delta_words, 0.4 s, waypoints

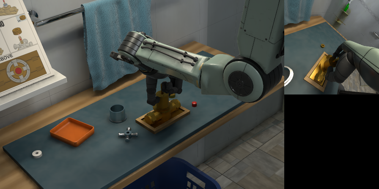R 26 727 1128, 1 100 -1, 70 0 71, 18, tips 23 30 129, 23 81 130, 8 53 79, -13 49 71. Camera 814, -3 53 85, 100 6 0

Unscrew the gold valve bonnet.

R away 3 ccw 33 close 15t501514495i502486494m500501497r500501497
